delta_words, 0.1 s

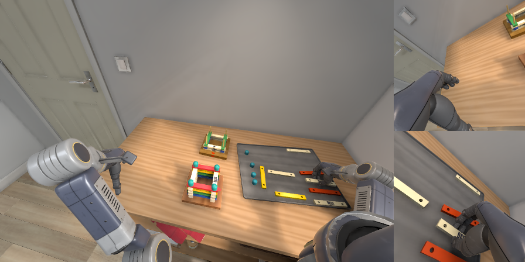R 547 604 380, 0 100 0, 16 0 99, 13, tips 15 33 124, 24 61 125, 6 60 125, -9 41 58, -21 40 53. L -244 423 290, 0 100 0, 13 0 -99, 96, tips 15 12 123, 21 -106 124, 4 -106 125, -13 -107 122, -28 -104 102. Base. Camera 627, 0 64 77, 100 0 0

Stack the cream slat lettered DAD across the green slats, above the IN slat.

R left 10 up 29 away 4 tipaway 0 close 13t502519493i498492498m499490496r499501499l500501498 L right 0 B500500500
